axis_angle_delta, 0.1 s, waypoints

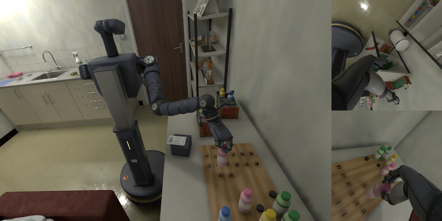R -449 -586 1005, 0 0 -100, -89 -46 0, 20, tips 15 29 124, 24 64 125, 6 64 125, -10 42 56, -22 42 51. L 575 -93 972, -28 -96 7, 9 5 99, 96, tips 15 12 123, 21 -106 124, 4 -106 125, -13 -107 122, -28 -104 102. Base. Camera -978 -420 1572, 83 11 -54, 5 -99 -13

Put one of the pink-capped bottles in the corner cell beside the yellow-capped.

right position: 9.1 -4.6 2.7; rotation: 0.01 -0.01 1.00 12.1; gripper: 0.5; thumb: 0.1 1.7 -0.5; index: -0.1 -0.9 -0.3; middle: 0.0 -0.8 -0.3; ring: 0.0 0.0 0.0; little: 0.0 0.0 0.0
left position: 0.0 0.0 0.0; rotation: 0.61 0.56 0.56 0.5
base: 0.0 0.0 0.0
